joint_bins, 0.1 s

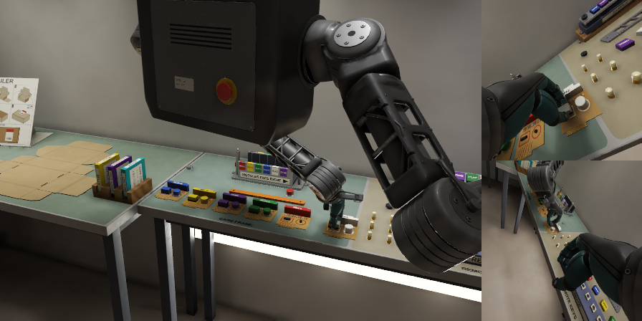R joints -50 37 44 123 89 -79 -70, 249 -440 160, 0 0 -100, 51 86 0, 36, tips 15 21 125, 24 73 125, 6 72 125, -10 40 66. L joints 48 -5 -111 88 11 -101 124, 327 -115 28, 12 3 -99, -95 -28 -13, 14, tips 15 -33 124, 24 -61 125, 7 -62 125, -10 -43 56. Torso joints 441. Base. Camera -686 -541 650, 74 55 -38, 60 -80 0

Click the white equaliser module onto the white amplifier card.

128 128 128 128 128 128 128 95 128 128 128 128 128 128 128 128 128 128 128 128 126 129 130 128 125 128 126 0 128 128 128 128 128 128 128 128 128 128 128 128 128 128 128 128
